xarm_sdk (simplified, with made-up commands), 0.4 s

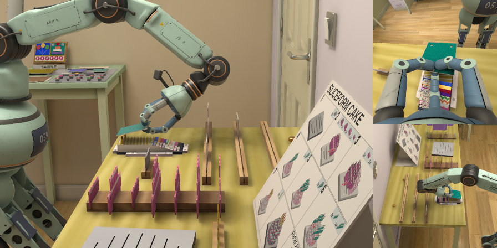R 410 -208 72, -80 -26 -55, 12 82 -56, 2, tips 0 -10 133, 9 3 133, -7 4 143. Base. Camera 602 -1570 463, -5 96 -27, 100 5 -2
arm.set_servo_cartesian([410.3, -207.7, 72.1, -134.1, -38.2, 138.7])
arm.set_gripper_position(15)
arm.move_thumb(0.0, -9.5, 133.0)
arm.move_index(9.1, 3.4, 132.5)
arm.move_middle(-7.3, 4.3, 143.3)
base.move(0.0, 0.0, 0.0)

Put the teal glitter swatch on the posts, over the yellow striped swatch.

arm.set_servo_cartesian([411.8, -208.7, 68.0, -134.1, -38.2, 138.7])
arm.set_gripper_position(0)
arm.move_thumb(0.0, -9.2, 132.9)
arm.move_index(8.1, 4.3, 132.5)
arm.move_middle(0.6, 0.6, 138.8)
base.move(0.1, -0.1, 0.0)
